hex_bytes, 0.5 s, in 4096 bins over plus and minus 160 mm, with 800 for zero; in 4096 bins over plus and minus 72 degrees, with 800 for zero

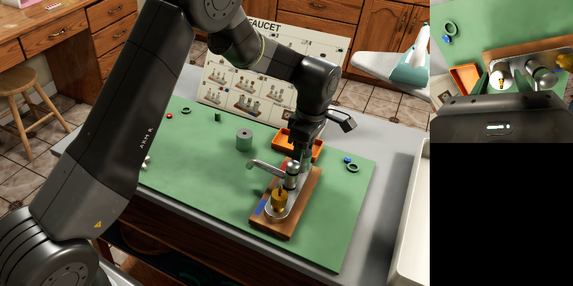R 214 624 658, 0 100 0, -57 0 -82, 56. Base. Camera 715, 0 66 75, 100 0 0

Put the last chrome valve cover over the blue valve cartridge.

7707E75E48008008007CB800800800
